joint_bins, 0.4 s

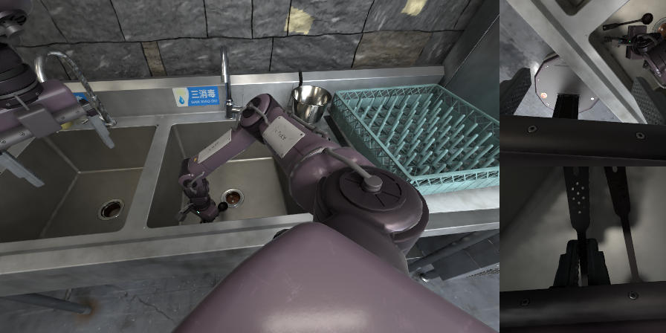R joints 79 36 -125 76 -49 9 -142, 460 -238 65, -12 10 -99, 99 10 -11, 8. L joints 138 -13 -124 61 -77 61 156, 509 -61 551, 0 0 -100, 0 -100 0, 110. Torso joints 637. Camera 105 -64 810, 42 -52 -74, -78 -63 0

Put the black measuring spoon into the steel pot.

129 129 128 130 127 128 128 0 128 128 128 128 128 128 128 255 128
